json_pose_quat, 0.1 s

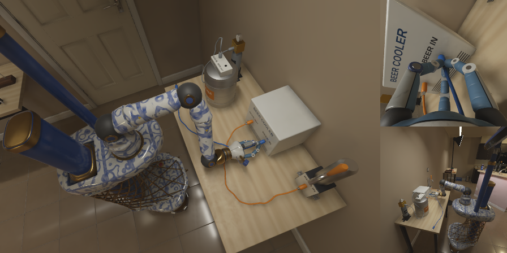R 636 -206 900, 99 -2 -14, -14 2 -99, 4, tips 0 -8 144, 7 6 146, -9 10 147. Base. Camera 298 -464 1760, 7 49 -87, 93 -34 -11
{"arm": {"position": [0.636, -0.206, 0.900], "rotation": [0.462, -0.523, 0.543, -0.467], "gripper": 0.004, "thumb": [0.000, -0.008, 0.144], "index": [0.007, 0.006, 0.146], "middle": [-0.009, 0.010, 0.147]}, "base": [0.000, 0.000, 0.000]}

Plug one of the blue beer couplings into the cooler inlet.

{"arm": {"position": [0.659, -0.203, 0.899], "rotation": [0.464, -0.522, 0.540, -0.469], "gripper": 0.000, "thumb": [0.000, -0.005, 0.144], "index": [0.001, 0.001, 0.143], "middle": [-0.001, 0.000, 0.143]}}
